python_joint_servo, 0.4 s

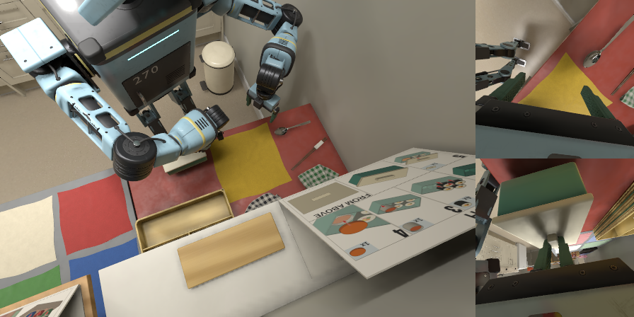R joints 105 1 -119 100 -77 103 24, 301 -99 111, -20 -68 -71, 96 -28 -1, 15. L joints 66 53 -59 124 70 -100 -18, 376 242 134, 1 -2 -100, 99 16 0, 110. Torso joints 483. Base. Camera 666 -180 964, -22 24 -94, 66 75 4
right.servo_j([1.829, 0.010, -2.071, 1.740, -1.339, 1.790, 0.422])
right.gripper.move(0.015)
left.servo_j([1.147, 0.925, -1.024, 2.171, 1.220, -1.741, -0.312])
left.gripper.move(0.110)
torso.move(0.483)
base.move(0.000, 0.000, 0.000)

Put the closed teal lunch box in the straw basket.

right.servo_j([1.977, 0.047, -2.109, 1.862, -1.369, 1.780, 0.252])
right.gripper.move(0.000)
left.servo_j([1.143, 0.924, -1.028, 2.167, 1.217, -1.739, -0.313])
torso.move(0.485)
